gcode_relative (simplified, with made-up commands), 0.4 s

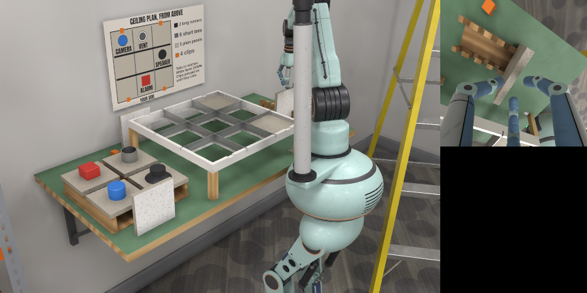R 395 -321 177, -1 0 -100, -100 1 1, 40, tips 0 -28 146, 24 14 146, -24 14 146. Base. Camera -790 1264 891, 63 -62 -47, -70 -72 0

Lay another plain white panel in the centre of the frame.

G91 G1 X0.1 Y1.1 Z-5.9 A0.1 B-0.2 C0.0 S40.0
